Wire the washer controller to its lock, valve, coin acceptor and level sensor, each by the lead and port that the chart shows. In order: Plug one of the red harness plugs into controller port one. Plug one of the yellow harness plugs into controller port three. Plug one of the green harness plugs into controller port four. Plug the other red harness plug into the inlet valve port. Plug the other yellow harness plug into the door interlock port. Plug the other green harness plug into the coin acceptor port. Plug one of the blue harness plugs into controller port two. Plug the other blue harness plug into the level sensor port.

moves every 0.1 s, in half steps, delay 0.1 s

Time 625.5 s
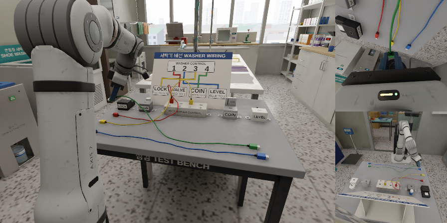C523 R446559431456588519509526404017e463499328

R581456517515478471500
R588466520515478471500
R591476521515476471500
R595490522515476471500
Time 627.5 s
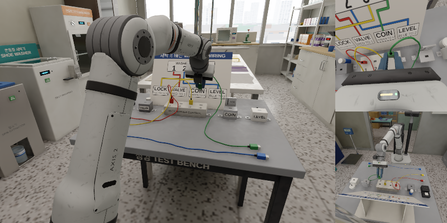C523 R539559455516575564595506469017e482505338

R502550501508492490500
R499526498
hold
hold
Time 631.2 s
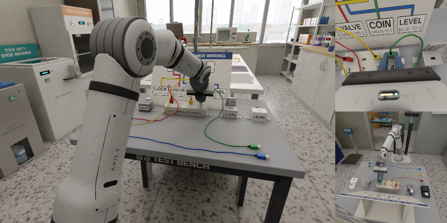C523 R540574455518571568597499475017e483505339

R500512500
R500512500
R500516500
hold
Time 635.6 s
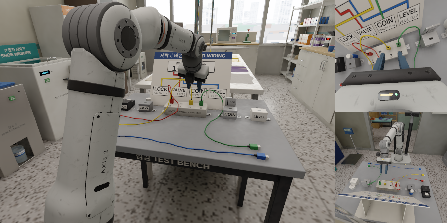C523 R528556446513582556588517455036e477501331

R431476506487522528500
R429484507487522528500
R427492507487522528500
R425496508486522526500
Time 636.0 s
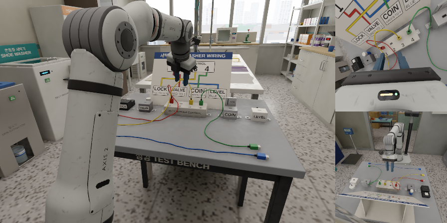C523 R514550447504589546574529439036e475502334

R425500506486522526500
R425500508489522528500
R425500508489522528500
R425500508487522528500
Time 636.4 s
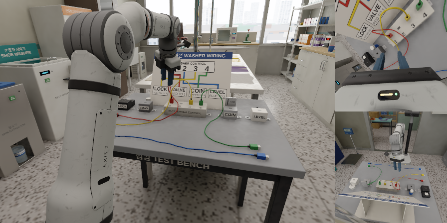C523 R498550448493593537556535425036e473503338

R423500508487520528500
R425500508487520528500
R425498508487522528500
R425498508487522528500
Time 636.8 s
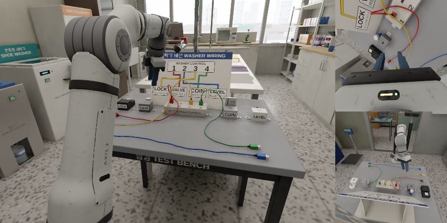C523 R482550449480593530536536414036e471504342

R423500508489522528500
R423500508489522528500
R425498508487522528500
R426498510487522528500
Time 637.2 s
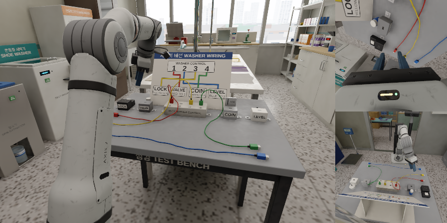C523 R466550450466590526513532406036e469505344

R426502510486522526500
R425508508488522526500
R432520508489522528500
R438532508489522528500
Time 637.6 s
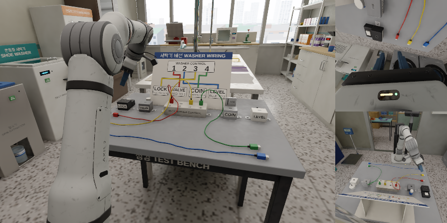C523 R450550452453585524492523403036e466506346

R452546507487524528500
R464556504487522528500
R478562502489522528500
R486566504490520523500
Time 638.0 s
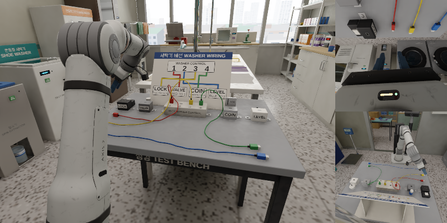C523 R439559453440576525472509404036e465506347

R494560502493512514500
R500552500
R502530499
R501510498500500500500
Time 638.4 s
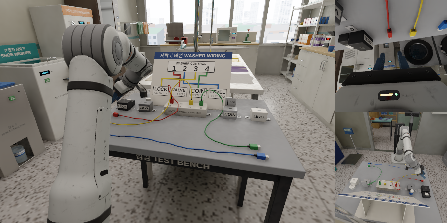C523 R437572454434571527463501407036e466507349

hold
R500498500
R500502500501500502500
R500512500505498509500
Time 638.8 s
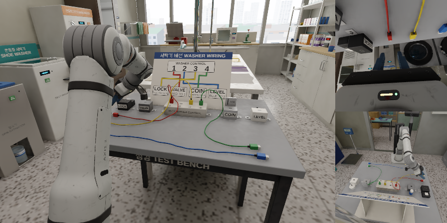C523 R437574453434571527463501407036e466507349

R501526502507498517500
R499536502509496525500
R498540501511494526500
R500540500510496522500
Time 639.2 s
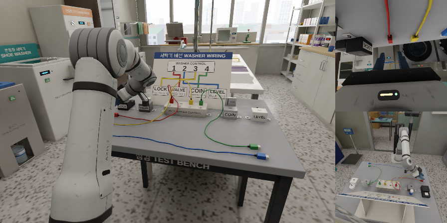C523 R437579454426561528465500406036e468509351

R500538500507498517500
R498534501
R500528500
R499518498
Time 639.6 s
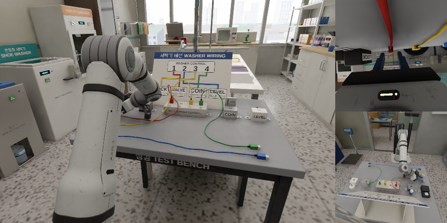C523 R437587454419550529467501406036e470513356

R501512498500500500500
R500506500
R500502500
hold
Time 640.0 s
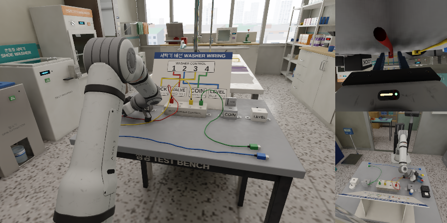C523 R437590454418550529467501406036e471513358

R500500500500500500464
hold
hold
hold
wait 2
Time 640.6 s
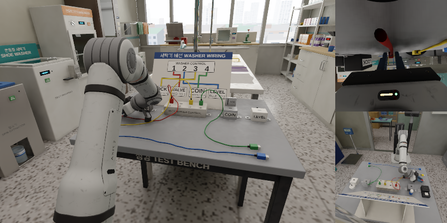C523 R437590454418550529467501406017e471513358

hold
hold
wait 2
R500486500504498499500
R500470500508492498500
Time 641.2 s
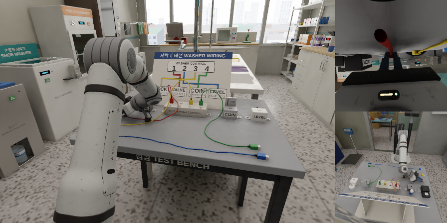C523 R437590454418550529467501406012e471513358

R499460498515484496500
R499462498521478492500
R501462498525474491500
R501464498525472491500
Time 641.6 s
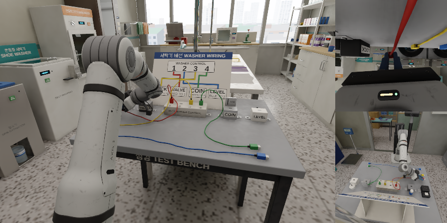C523 R437582453417550525479514403012e470512356

R502466499525472493500
R502464499525472493500
R504464499525474491500
R502464499527474491500
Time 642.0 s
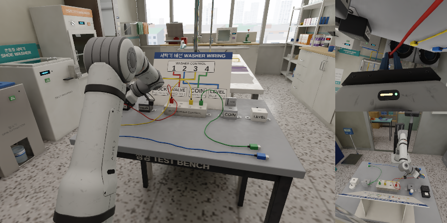C523 R437574453416551517500533405012e471513357

R502466499527472493500
R502466499525472493500
R504466499525474491500
R504464499525474491500
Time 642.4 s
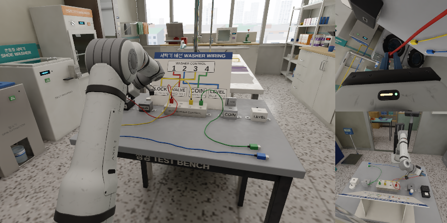C523 R438567453416553510521549416012e471514358

R506464498525474491500
R506466500525474491500
R506466498527472491500
R506466500527472493500
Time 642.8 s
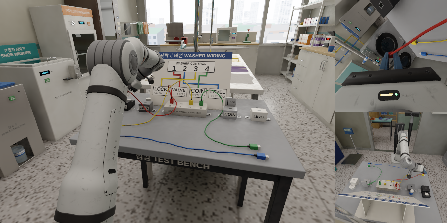C523 R439559453418557504539562432012e471515359

R508466498525474493500
R510466497525474491500
R511466495525474491500
R515470494525472491500
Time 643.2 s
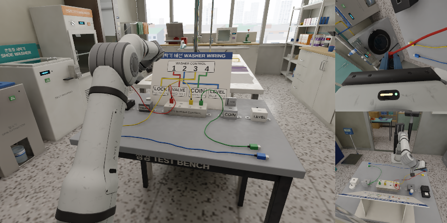C523 R441552453421561499555570454012e471516361

R520476490525472491500
R524480489525474493500
R530490488527474493500
R535498491527474491500
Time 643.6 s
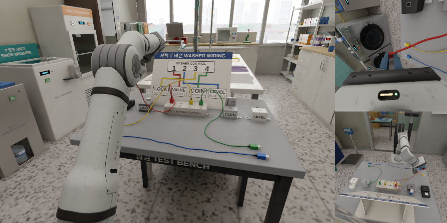C523 R446547451425566496565573480012e472517362

R535502501524474489500
R534502512525472491500
R534502518525472491500
R532502518525474491500
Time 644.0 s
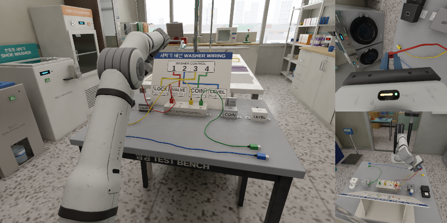C523 R453548452430571494571570508012e474519364

R528500519527474491500
R527500524527474491500
R528502526525474491500
R528504526525474491500
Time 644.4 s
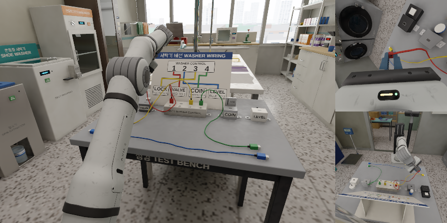C523 R460548457436577496571561535012e477525371

R527504524525472493500e514552538
R525506524527472493500e515556540
R526512526527474491500e514556538
R525516524525474491500e511554532
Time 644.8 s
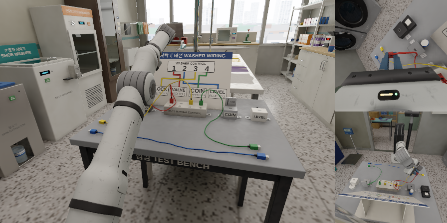C523 R465549462441581498564549559012e479536379

R523520523525474491500e508538521
R520526520525474491500e503506503
R514528515527474491500
R514530513527474491500
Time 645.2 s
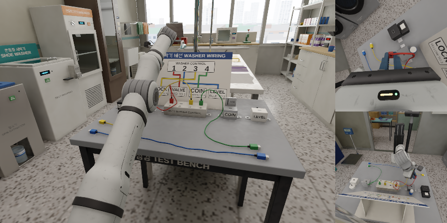C523 R470554467446584502553532578012e481543383

R511532511527474491500
R509534510527474491500
R505534505527474491500
R503534503525474491500
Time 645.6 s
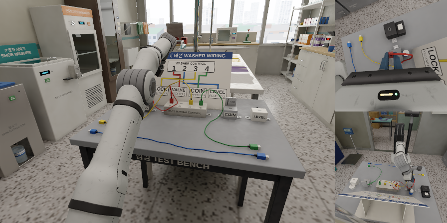C523 R472562469450586508537513592012e480534377

R503534503519480493500
R501532502511488495500
R499520498
R499506498502498499500
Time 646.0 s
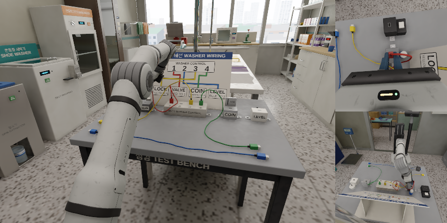C523 R472569470452587512525501597012e478529373

R502500499
hold
R500502500
R498512501
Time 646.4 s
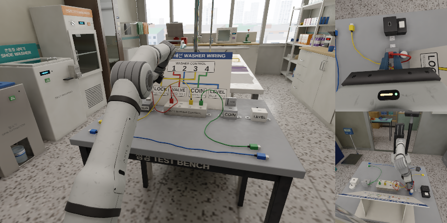C523 R472569470452587513525500597012e478528373

R498522501
R501524502
R501520502502502499500
R500516500
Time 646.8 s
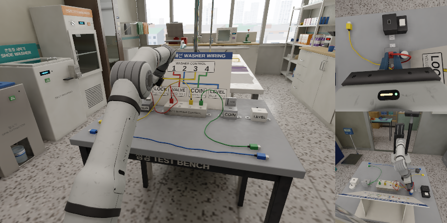C523 R472573470452587513525500597012e478528372

R499512498
R500510500
R500510500
R500512500
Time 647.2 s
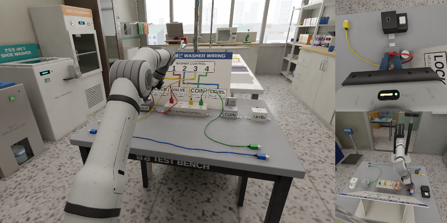C523 R472576470452587513526499597012e478527372

R500514500
R500514500
hold
hold
